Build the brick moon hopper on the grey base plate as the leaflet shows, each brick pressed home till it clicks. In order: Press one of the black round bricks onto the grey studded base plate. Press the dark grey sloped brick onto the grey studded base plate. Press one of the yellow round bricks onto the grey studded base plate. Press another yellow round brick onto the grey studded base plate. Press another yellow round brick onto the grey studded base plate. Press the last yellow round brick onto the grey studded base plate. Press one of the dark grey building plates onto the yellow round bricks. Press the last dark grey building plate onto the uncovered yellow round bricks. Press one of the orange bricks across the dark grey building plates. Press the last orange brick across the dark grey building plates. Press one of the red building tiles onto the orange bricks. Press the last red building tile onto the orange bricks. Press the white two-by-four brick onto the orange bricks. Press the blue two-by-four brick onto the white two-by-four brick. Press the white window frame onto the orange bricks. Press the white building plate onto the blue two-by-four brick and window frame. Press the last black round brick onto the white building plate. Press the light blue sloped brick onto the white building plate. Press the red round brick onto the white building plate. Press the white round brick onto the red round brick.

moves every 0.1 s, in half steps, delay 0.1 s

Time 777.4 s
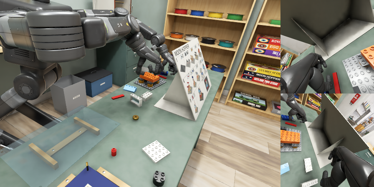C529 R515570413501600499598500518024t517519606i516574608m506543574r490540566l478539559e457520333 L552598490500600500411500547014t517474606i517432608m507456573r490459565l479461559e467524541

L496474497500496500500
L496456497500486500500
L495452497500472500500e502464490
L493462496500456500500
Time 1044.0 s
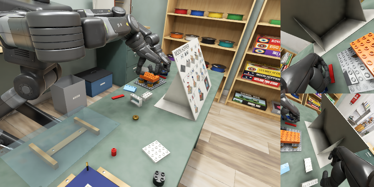C529 R515570413501600499598500518024t517519606i516574608m506543574r490540566l478539559e458520333 L543600494500600500412500547000t517461606i519449607m506456568r490459561l479460555e462523548

L495522495t501498499
L495518495
L501512494
L508510491t500497499i500502500
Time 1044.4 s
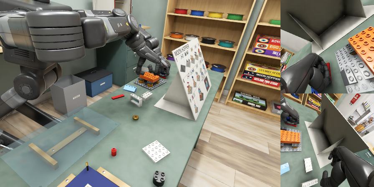C529 R515570413501600499598499518024t517519606i516574608m506543574r490540566l478539559e458520333 L544604494500600499412500547000t518461606i519449606m506456568r490459561l479460555e462526548

L523510484t500496499i500503500m500499498r500499498l500500499e523514468
L535510478l500500498
L530510481m500499497r500499498
L517510487r500499498l500499498
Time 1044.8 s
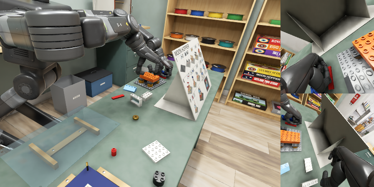C529 R515570413501600499598499518024t517519606i516574608m506543574r490540566l478539559e458520333 L549604491500600499412501547000t517461606i520450606m506456567r490458559l478460554e466526543

L504510493
L499506496
L495496497
L495484497t501496499
